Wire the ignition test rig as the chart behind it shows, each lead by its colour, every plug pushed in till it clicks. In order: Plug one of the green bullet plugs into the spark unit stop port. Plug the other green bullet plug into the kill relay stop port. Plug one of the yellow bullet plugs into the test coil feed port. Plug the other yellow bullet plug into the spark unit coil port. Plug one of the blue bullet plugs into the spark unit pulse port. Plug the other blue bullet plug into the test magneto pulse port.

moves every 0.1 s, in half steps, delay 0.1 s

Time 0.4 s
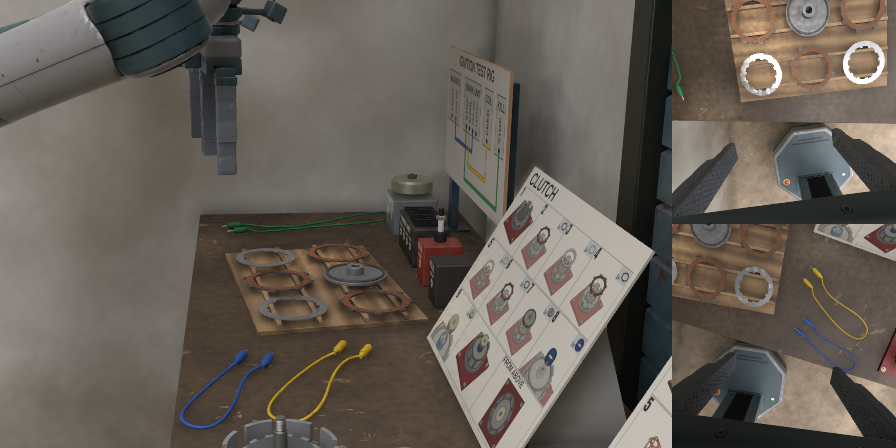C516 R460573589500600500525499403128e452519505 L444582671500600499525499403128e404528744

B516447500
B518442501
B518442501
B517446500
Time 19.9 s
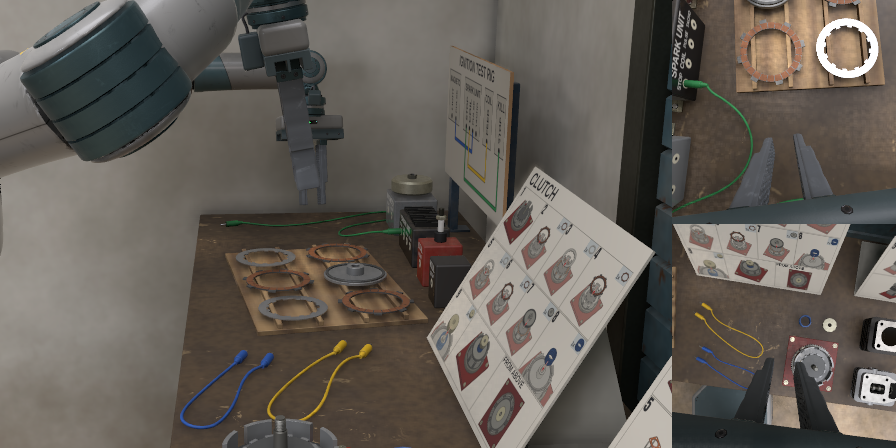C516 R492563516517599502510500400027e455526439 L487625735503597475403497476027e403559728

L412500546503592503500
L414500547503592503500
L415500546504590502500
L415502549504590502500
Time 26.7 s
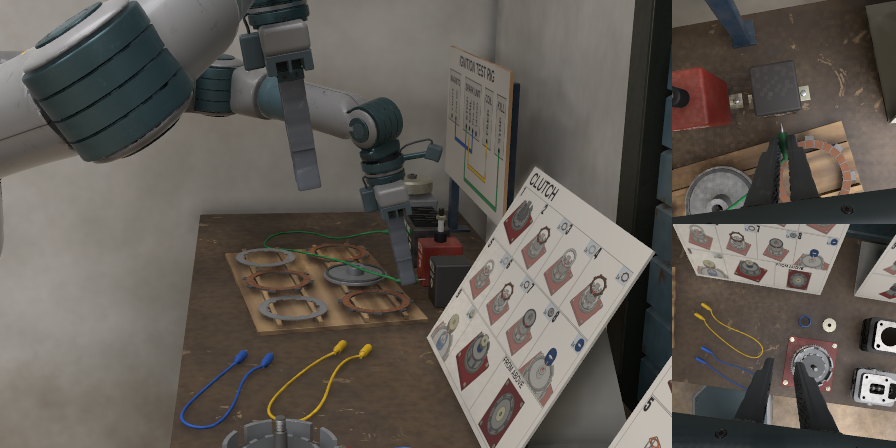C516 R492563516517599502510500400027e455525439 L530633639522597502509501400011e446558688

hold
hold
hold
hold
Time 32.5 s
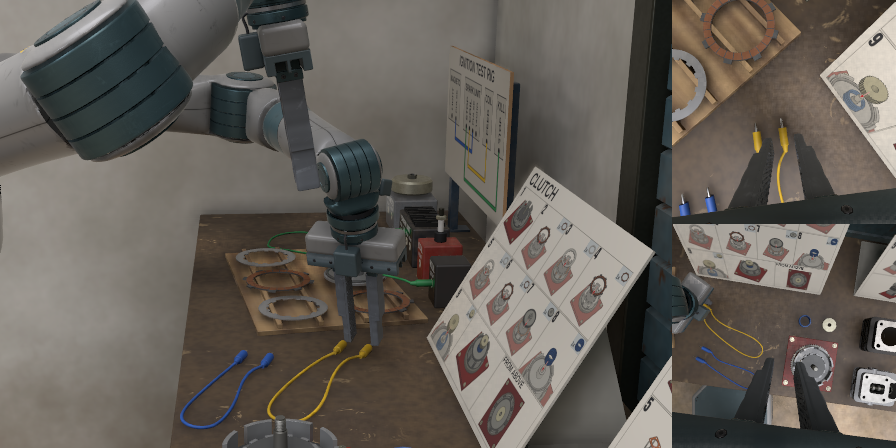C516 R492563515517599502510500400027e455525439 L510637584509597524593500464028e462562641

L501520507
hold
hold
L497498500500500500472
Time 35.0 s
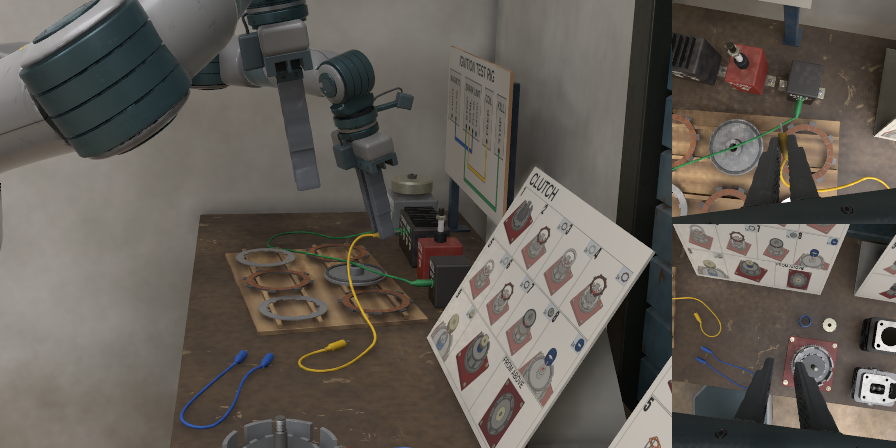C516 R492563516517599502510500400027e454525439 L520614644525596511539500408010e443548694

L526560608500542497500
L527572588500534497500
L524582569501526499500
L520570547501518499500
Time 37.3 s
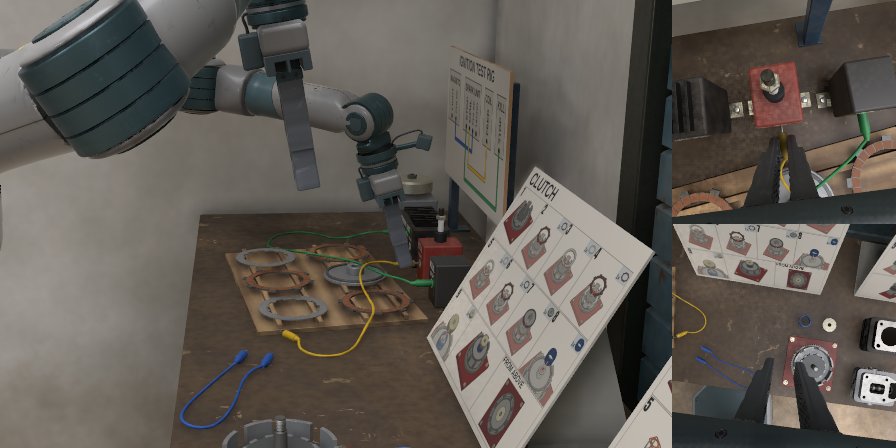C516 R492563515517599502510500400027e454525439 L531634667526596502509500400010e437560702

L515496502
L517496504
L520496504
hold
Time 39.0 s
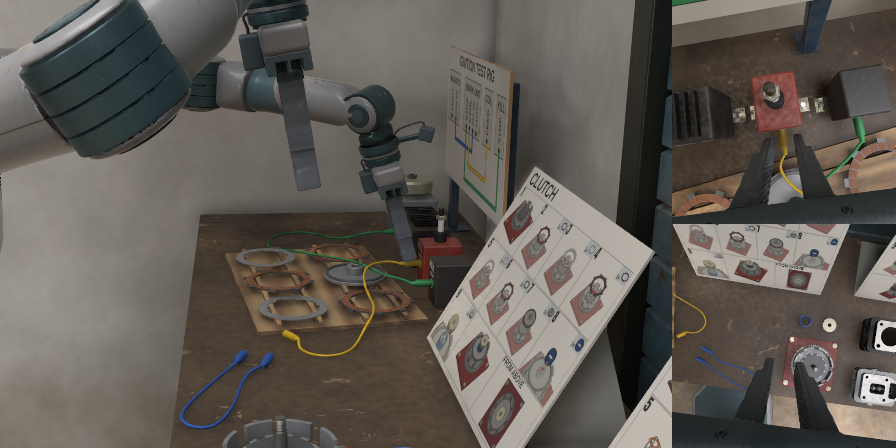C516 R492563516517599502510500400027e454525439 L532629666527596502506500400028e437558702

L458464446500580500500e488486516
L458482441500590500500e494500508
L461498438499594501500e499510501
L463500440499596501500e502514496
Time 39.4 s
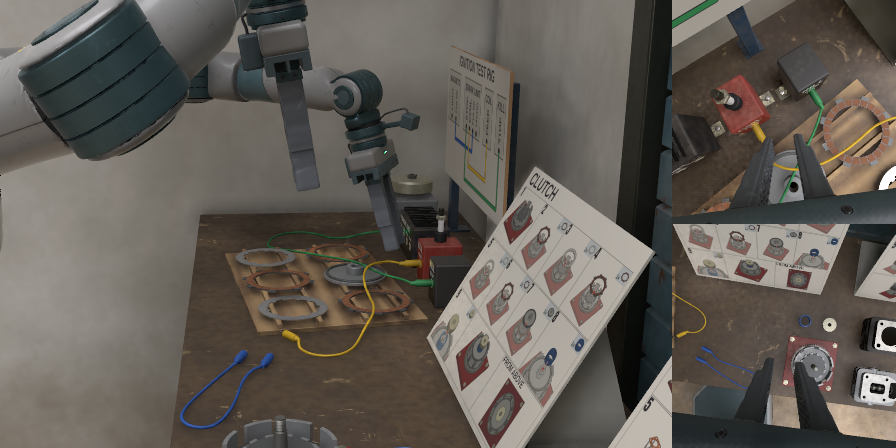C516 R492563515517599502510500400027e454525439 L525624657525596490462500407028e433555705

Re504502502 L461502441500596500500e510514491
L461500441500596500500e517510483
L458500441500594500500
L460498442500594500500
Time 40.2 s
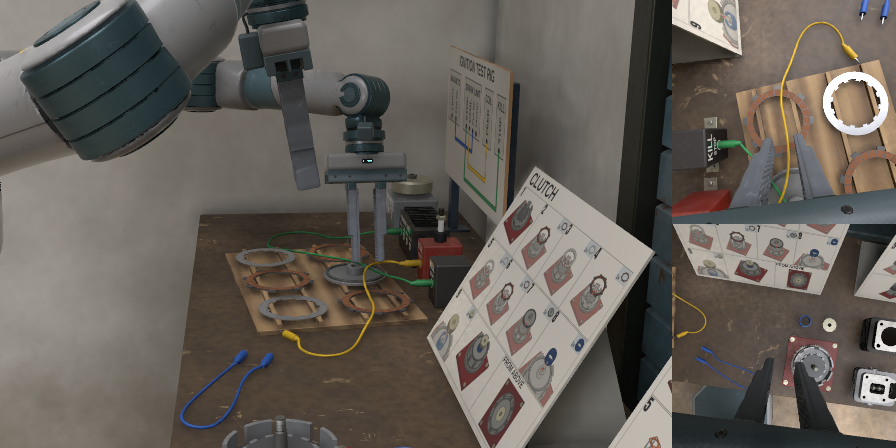C516 R492563516517599502510500400027e455525439 L513624638502596473400500493028e438559701

L458502446500594500500e537498451
Re503498500 L459500448500594500500
L459500451500594500500
L460498452500596500500
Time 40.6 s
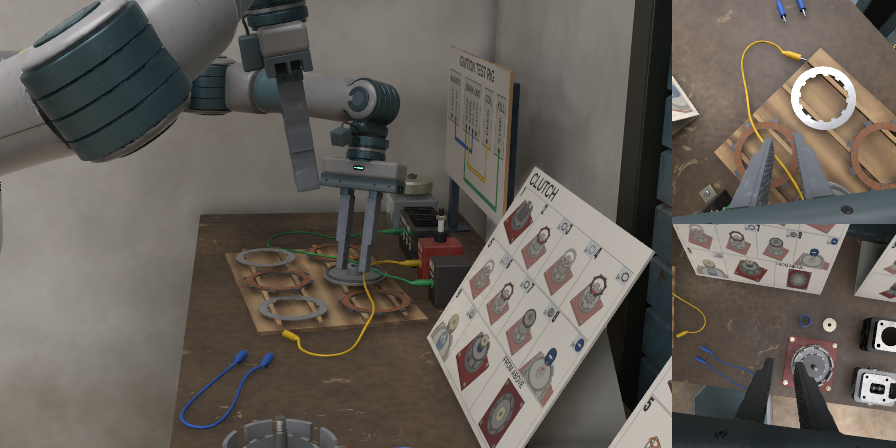C516 R492564515517599502510500400027e455525439 L506625628487596476412500547028e443559693

L460502452500596500500
L460502452500594500500
L462500454501594499500
L462500454501594499500
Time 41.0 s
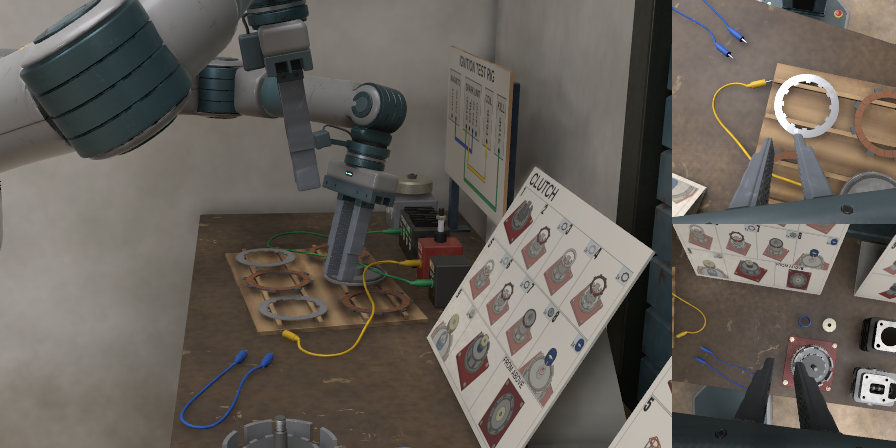C516 R492563515517599502510500400027e455525439 L500625620477596487450500587028e449559684

L463500452500594500500
L466500453500594500500e528494438
L467500454500594500500e526494439
L467500454500596500500e523490442
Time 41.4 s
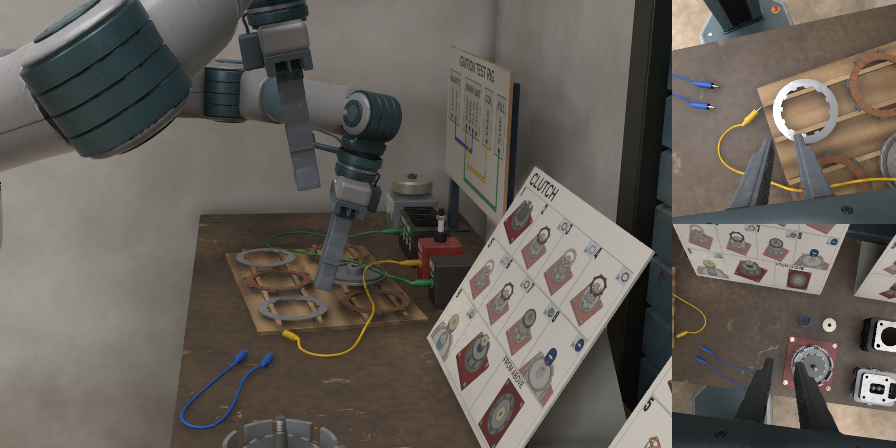C516 R492563515517599502510500400027e455525439 L494626612474596501503500600028e453559675

L467504454500596500500e519494449
L468508451500594500500
L468522451500586500500
L470536451500574500500
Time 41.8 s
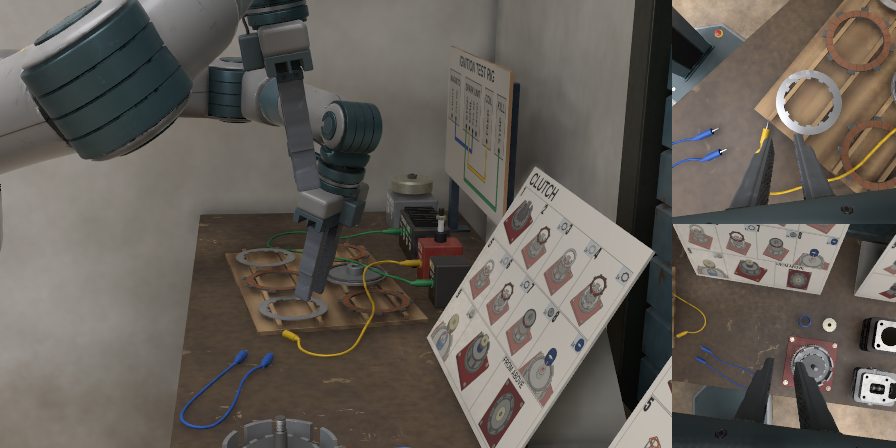C516 R492563515517599502510500400027e455525439 L489627604478596515556499583028e457558666

L475544460500554500500
L480540472499534499500
L488526484497516500500
hold
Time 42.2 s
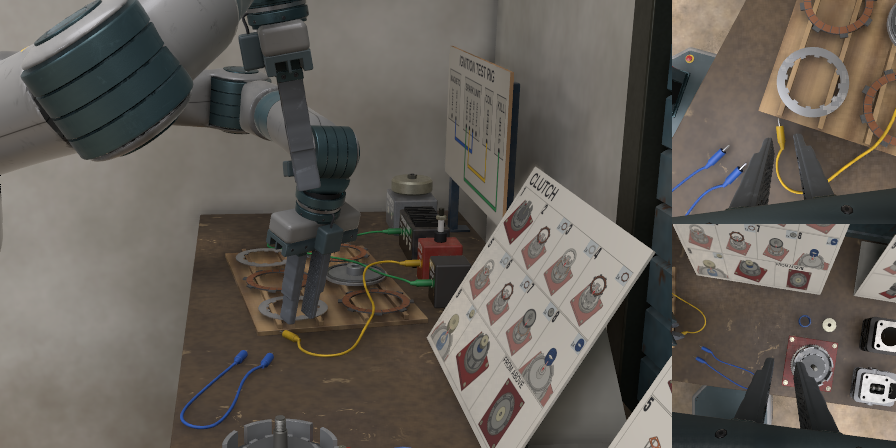C516 R492563515517599502510500400027e455525439 L486634597484596521578499562028e459561659

hold
L499500501500500500500
hold
hold
hold
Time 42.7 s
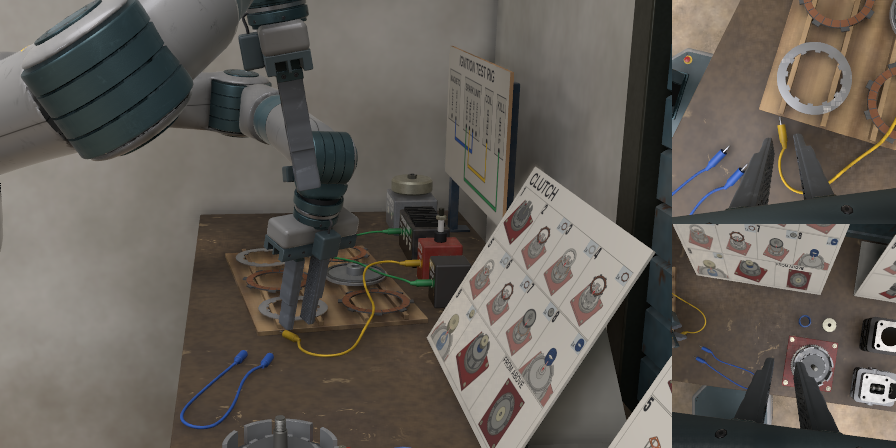C516 R492563515517599502510500400027e455525439 L485635597484597521579500561028e459562659

L493512507
L490528509500498500500
L488536513500496500500
L489534512
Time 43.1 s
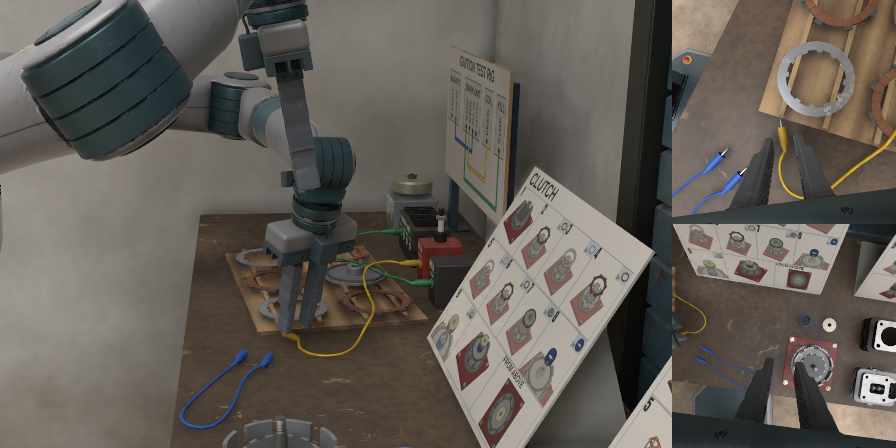C516 R492563515517599502510500400027e455525439 L485638597484596521579500561028e459563660

L494522508
L496510504
hold
L497498503500500500472
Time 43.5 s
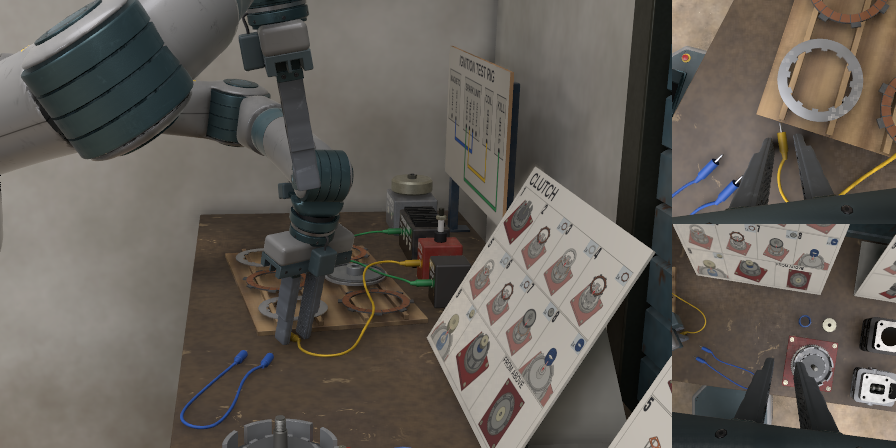C516 R492563515517599502510500400027e455525439 L484642599484597521578500562028e458566661

hold
hold
hold
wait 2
L499472501
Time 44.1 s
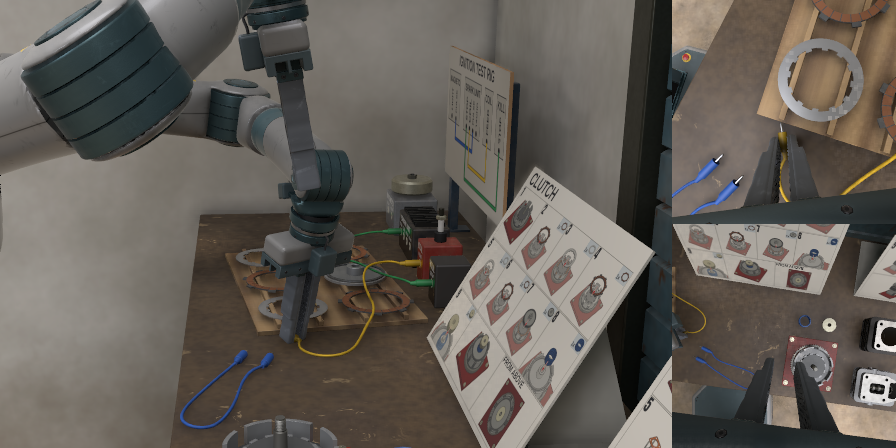C516 R492563515517599502510500400027e455525439 L484642599484597520578500563010e458566661

L501444504500496500500e503462503
L504404520500478500500
L509378537500456500500e495412537
L514368557500436500500e486402550
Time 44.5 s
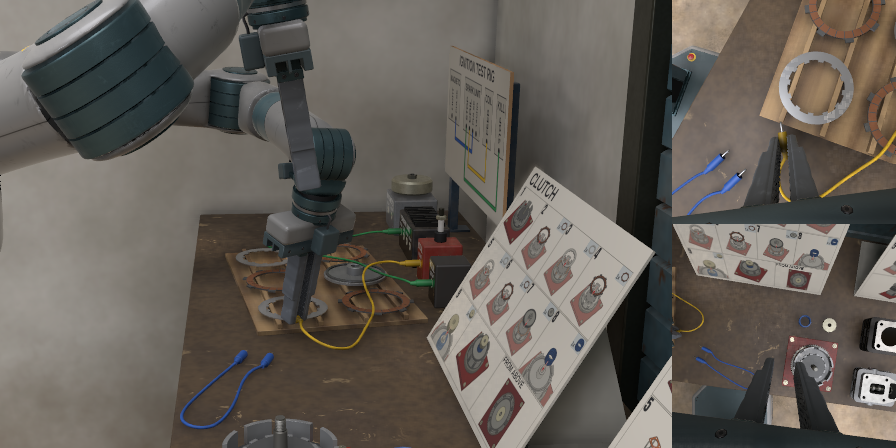C516 R492563515517599502510500400027e455525439 L485632600483597519574500567010e458561662

L516372569500424500500e478406560
L517396576501416501500e472434565
L518422580500412503500e469458568
L521448581500410503500
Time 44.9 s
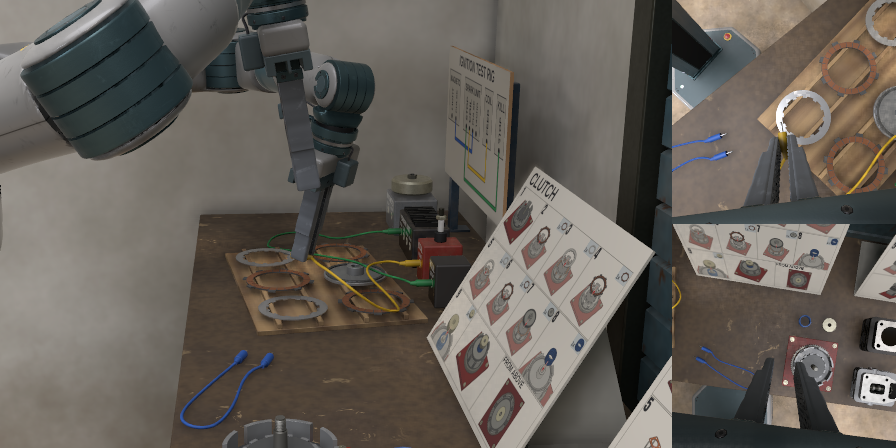C516 R492563515517599502510500400027e455525439 L487612611476597510538500593010e454546672

L521464581500408500500
L521478581500408500500
L522486582500410500500e460500570
L523492581500410500500e458498567
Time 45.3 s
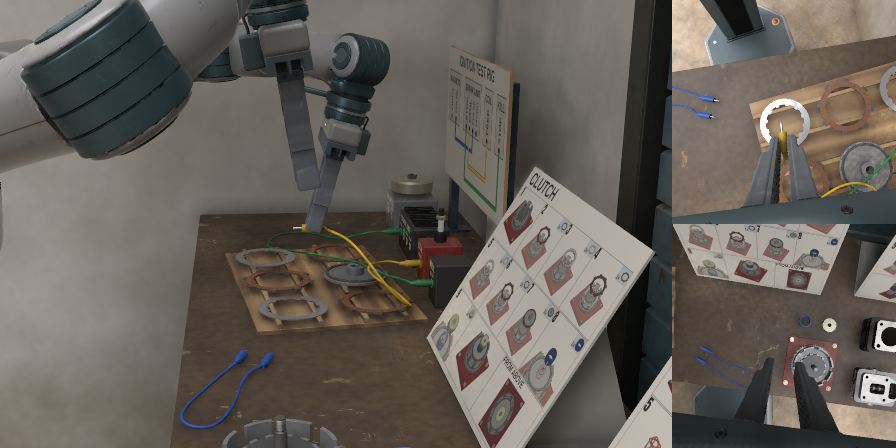C516 R492563515517599502510500400027e455525439 L491606625474596496485500599010e448543685

L525496579500410500500e457496563
L526498581500408500500
L525498582500408500500
L526496584500408500500
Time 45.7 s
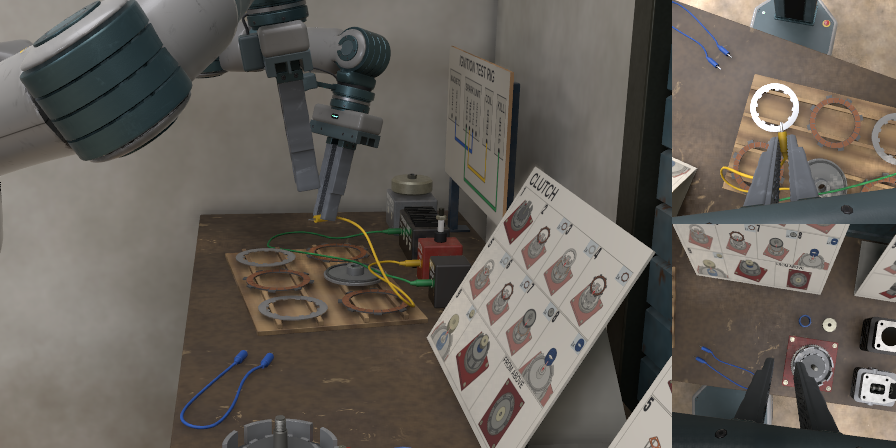C516 R492564515517599502510500400027e455525439 L496606638479596483437500577010e440543696

L526498584500408500500
L527498585500408500500
L529498584500408500500
L530498585500408500500
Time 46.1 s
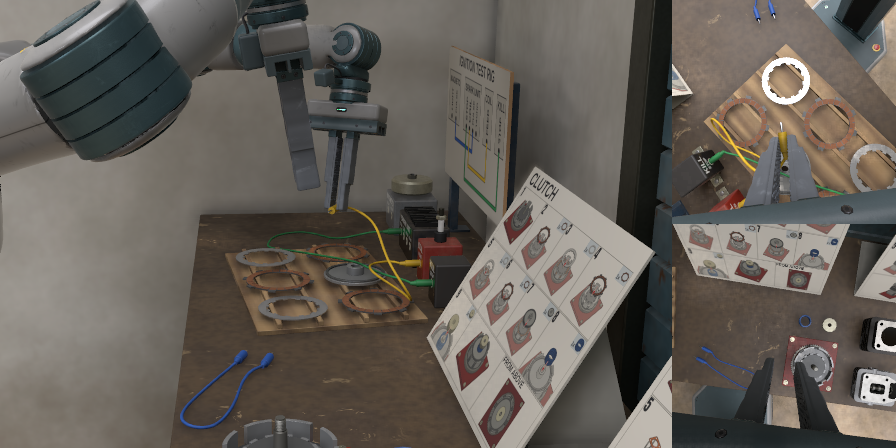C516 R492563516517599502510500400027e455525439 L501605652491596475406500533010e432544707

L530498585499410499500
L529498587499410499500
L527500588499408499500e457494536
L527502588500408500500
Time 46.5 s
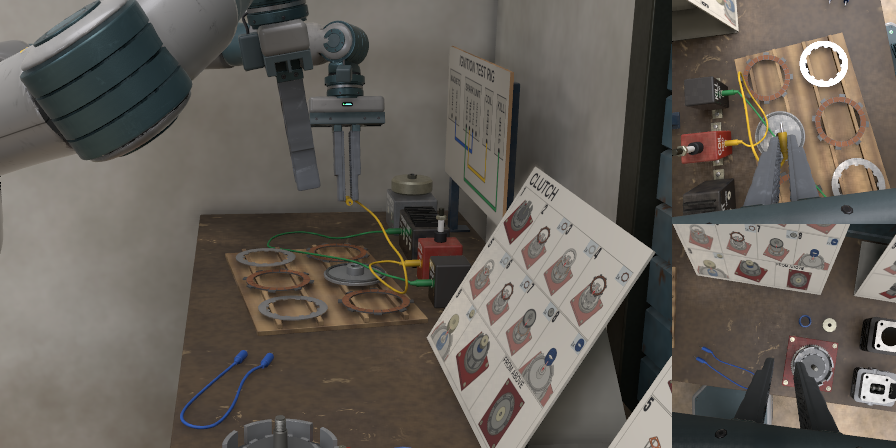C516 R492563516517599502510500400027e455525439 L506605667505596473402500481010e423545714

L529506590500408500500
L531516590500408500500
L533528591501408499500
L534542593500408497500e490508509
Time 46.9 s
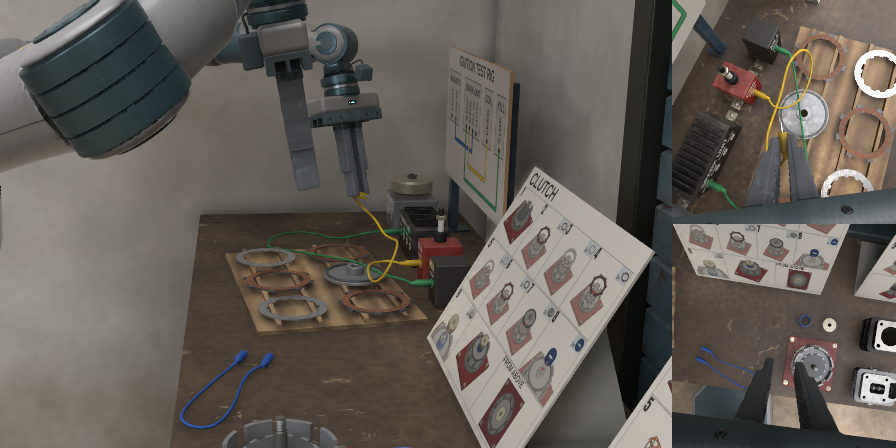C516 R492563516517598502510500400027e455525439 L511607682518596479426499433010e417544719

L535556594500410497500
L537570590500412497500
L536582583501418499500
L534588574501428499500
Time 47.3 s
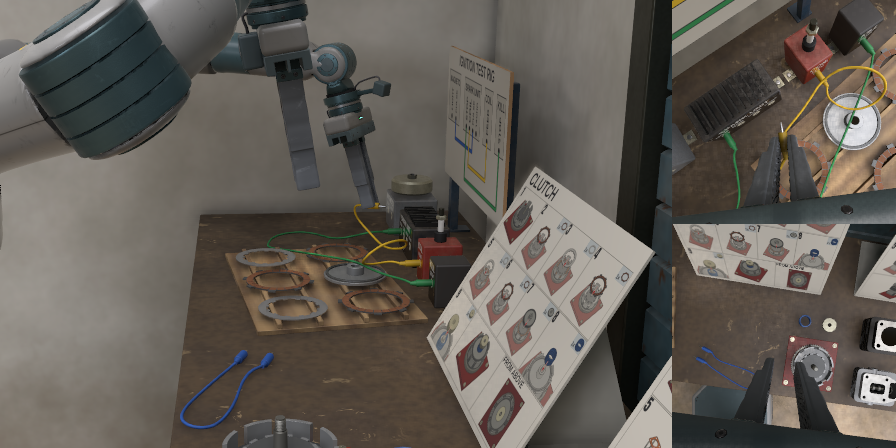C516 R492563516517599502510500400027e455525439 L517617698527596491470500405010e415546721

L529586563501438499500
L521570548501454499500
L515552532501468499500e521520484
L507530517
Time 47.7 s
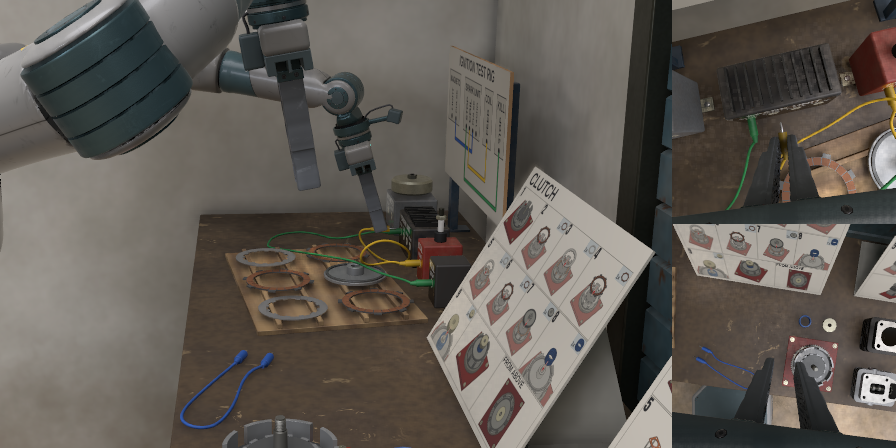C516 R492563516517599502510500400027e455525439 L522631708528596501504500400010e419552718

L502512509501492499500
L499500501500496500500
hold
hold
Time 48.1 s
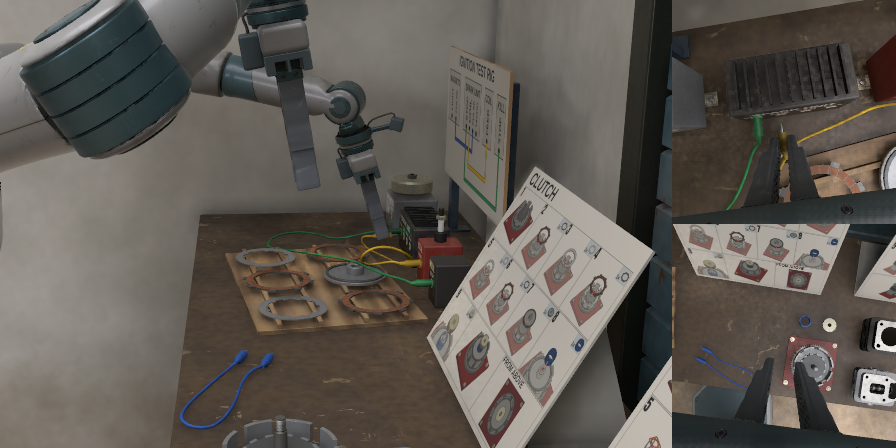C516 R492563516517599502510500400027e455525439 L523634709528596503510500400010e420553717

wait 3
L499500499
hold
hold
L500498500
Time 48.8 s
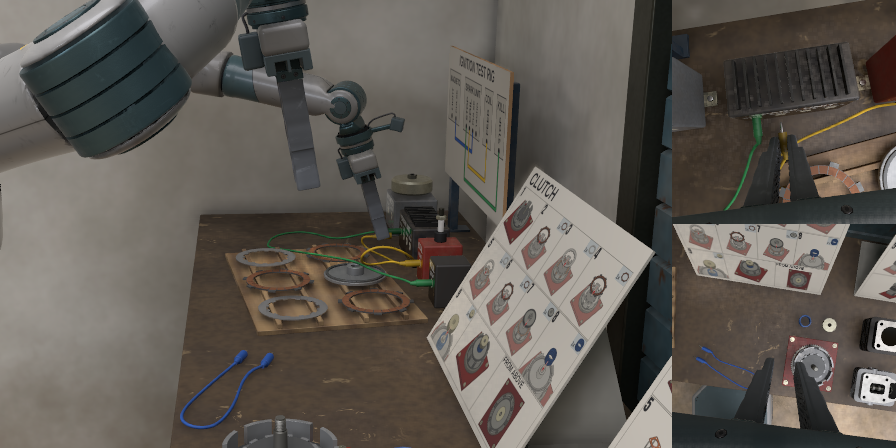C516 R492563516517599502510500400027e455525439 L523634709528596503510500400010e421553717

L503498497499500501500
L506498498
L510498499
L510498499
L511498501
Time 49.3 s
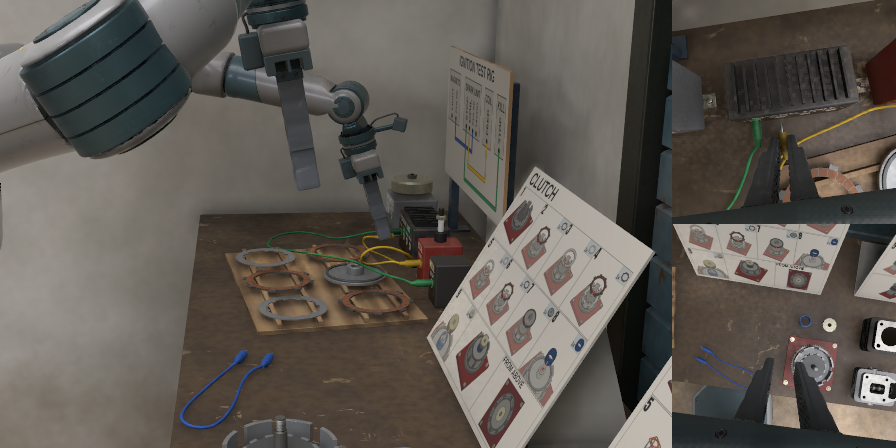C516 R492563516517599502510500400027e455525439 L524634709527596502510500400010e422554716

L511498501
L511498501
L511498501
L514498501
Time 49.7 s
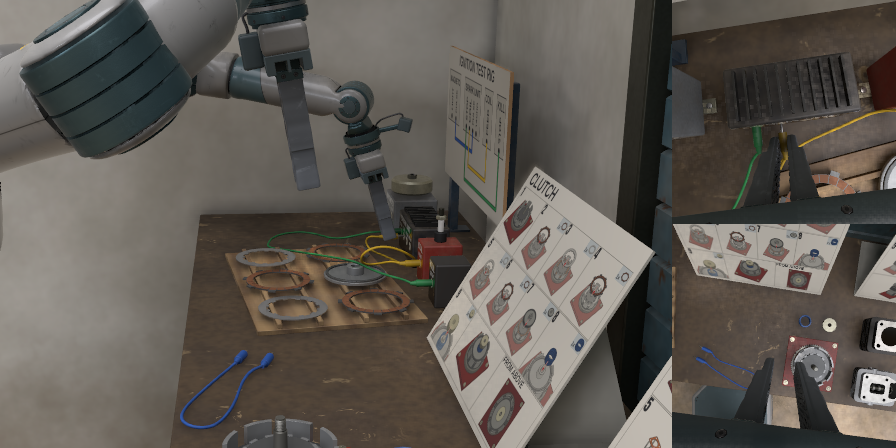C516 R492563516517599502510500400027e455525439 L527634709527596502510499400010e424554714

L515498502
L517498501
L517498501
L520498501
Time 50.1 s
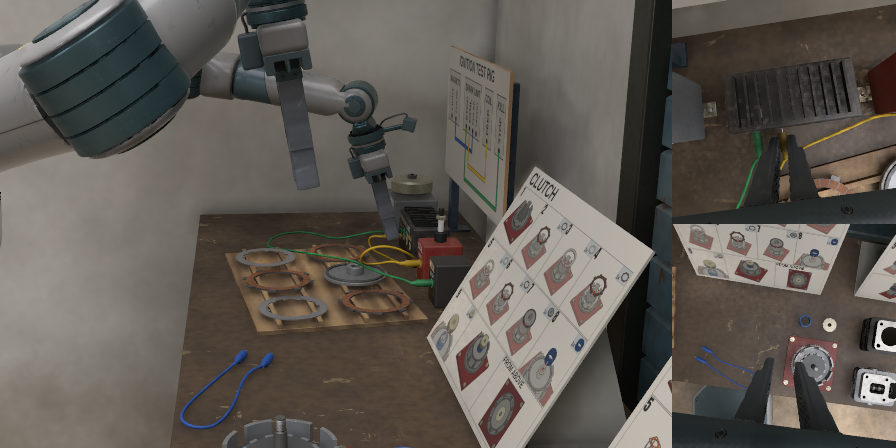C516 R491563516517598502510500400027e455525439 L528634709526596502510499400010e426555712

L520498501
hold
hold
hold
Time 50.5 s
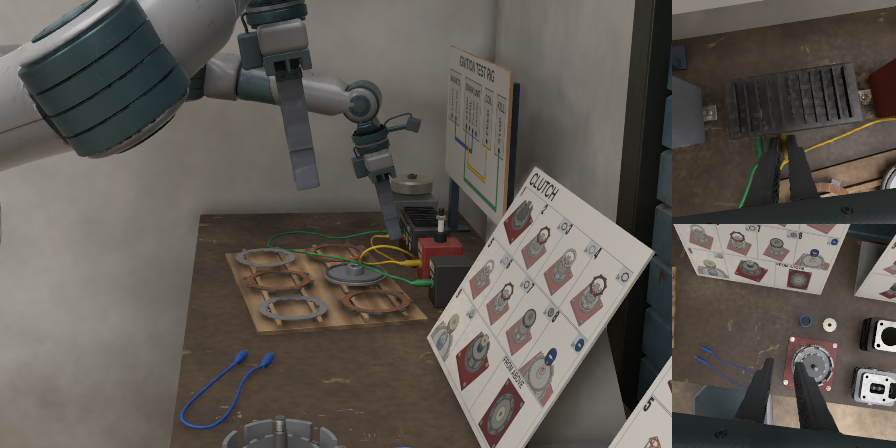C516 R491563516517598502510500400027e455525439 L529634709525597502510499400010e428555711

L504498502
L500498500502500496514
hold
L499498499
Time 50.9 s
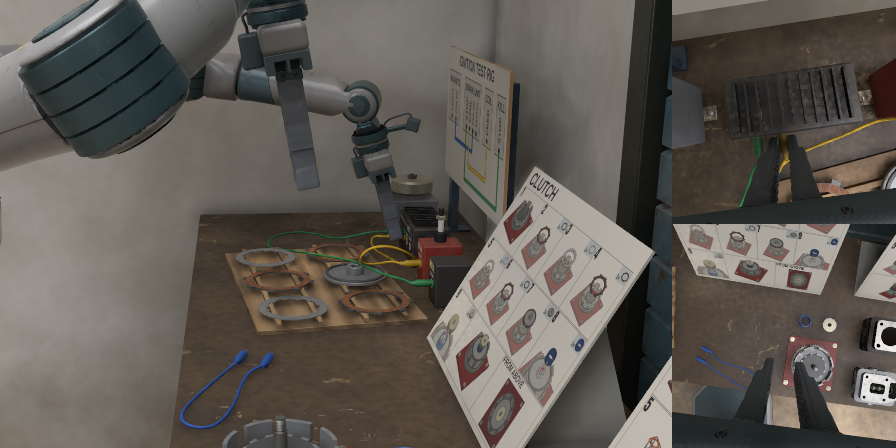C516 R492563516517599502510500400027e455525439 L530634709526596502510500400024e428555711

hold
L493492501
L487472498
L478452487499498499504
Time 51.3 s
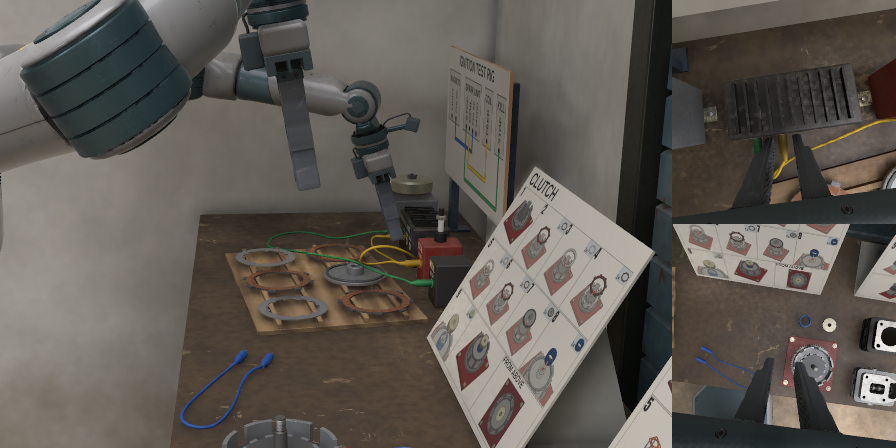C516 R492563516517599502510500400027e455525438 L529634709527596503510500400024e427555712

L459440454499490499500
L441444416500480500500e473454521
L432462381500470500500e485456510
L430482364499464501500e499466499
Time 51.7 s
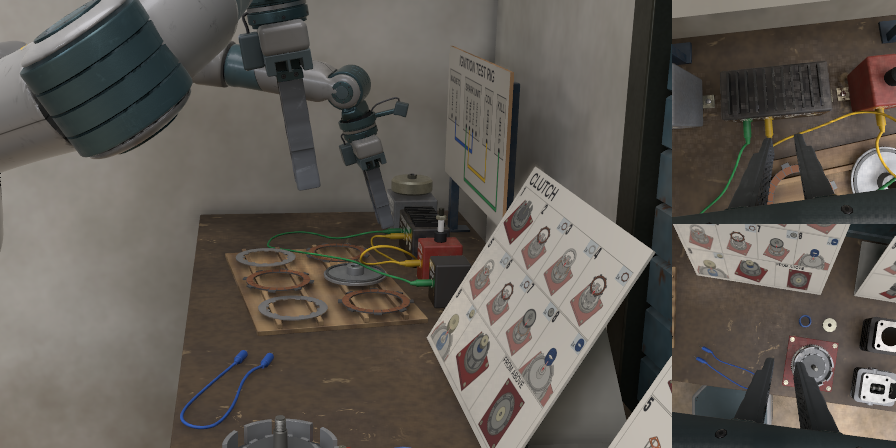C516 R492563516517599501510500400027e455525439 L523625701528596505517500401028e422550716

L429498354499462501500e518478484
L430502351497462503500e528482475
L430504351497462503500
L430502351497462503500
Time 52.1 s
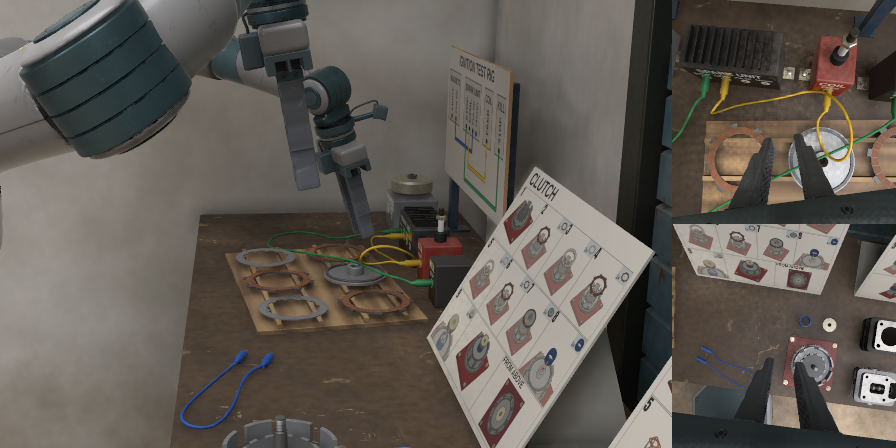C516 R492563516517599502510500400027e455525439 L512624677526596510538500407028e422544715

L430502351500464503500
L430502351500464503500e565490434
L430502351499462501500e570492425
L430502351499462501500e573492414
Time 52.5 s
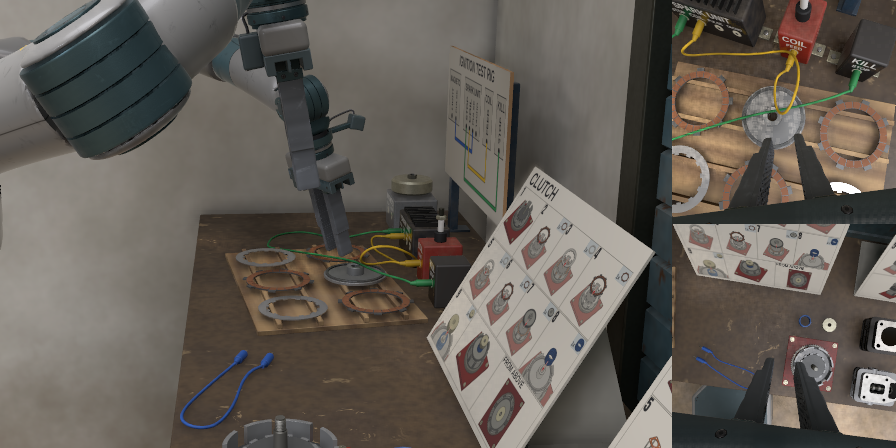C516 R492563516517599502510500400027e455525439 L500625652523596516557500418028e431542707

L428502353499462501500
L428502353499462501500
L429502354499462501500
L429502354499462501500e570504377
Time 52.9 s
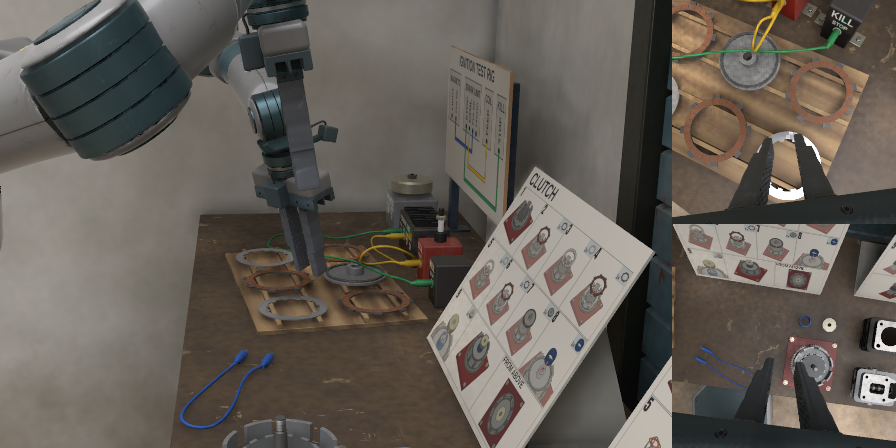C516 R492563515517599502510500400027e455525439 L489625627519596520574500432028e443541692

L429502354499462501500
L429502354499462501500
L429506354499462501500
L429512357499462501500
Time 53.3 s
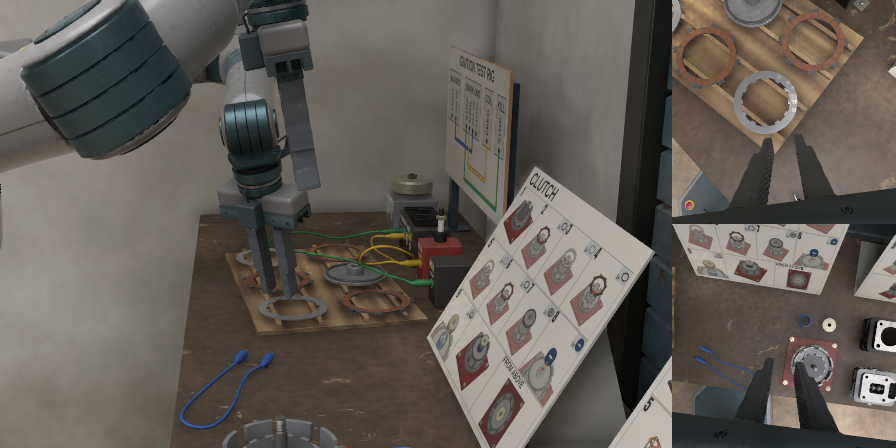C516 R492563515517599502510500400027e455525439 L478626602513596523587500451028e455542671

L435526373500462500500
L445540393499466499500
L461544425499474499500
Re501500501 L474538453497482500500e505572458
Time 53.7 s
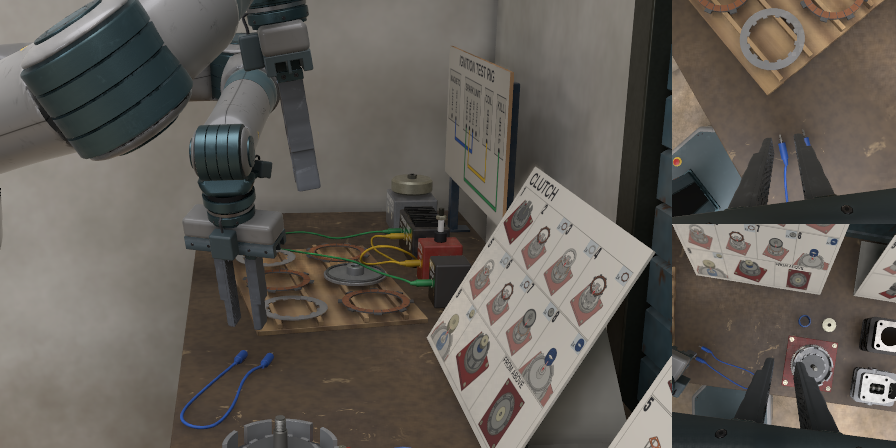C516 R492563515517599502510500400027e455525439 L468631580508596526595500470028e461547648

L486524478e502568487
L493512493
hold
hold
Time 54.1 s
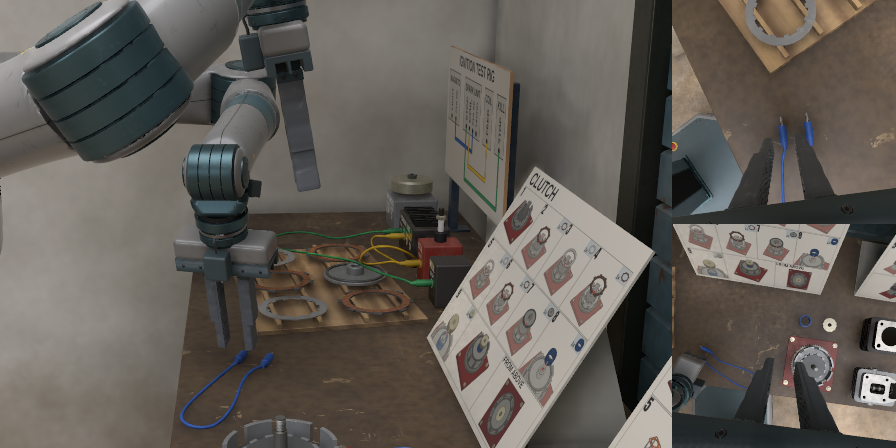C516 R492564516517599502510500400027e455525439 L466635576506597525597500476028e462557643

hold
hold
L499500501500498500500
L498502504
L498514507
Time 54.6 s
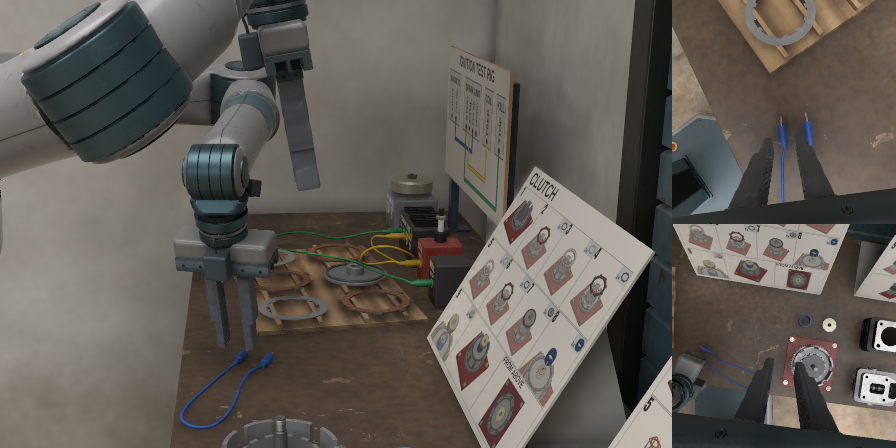C516 R492563515517599502510500400027e455525439 L466635576506597525597500476028e462557643

L501528513497500500500
L502536514
L502534514
L499522508
